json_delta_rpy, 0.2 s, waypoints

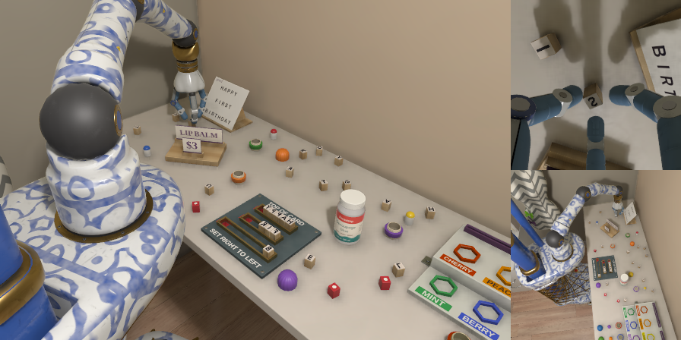R 637 196 766, 0 -1 -100, 22 -98 1, 30, tips 0 -23 146, 20 12 146, -20 11 147. Base. Camera -340 -463 1361, 75 34 -56, 42 -91 0

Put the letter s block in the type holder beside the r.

{"arm": {"position": {"x": 1.0, "y": 0.5, "z": -13.2}, "rotation": {"roll": 0.0, "pitch": -0.2, "yaw": 0.0}, "grip": 0.22, "thumb": {"thumb_x": 0.0, "thumb_y": 0.0, "thumb_z": -0.4}, "index": {"index_x": 0.3, "index_y": 0.1, "index_z": 0.0}, "middle": {"middle_x": -0.3, "middle_y": 0.1, "middle_z": 0.0}}, "base": {"forward": -0.2, "left": 0.1, "turn_left": 0.0}}
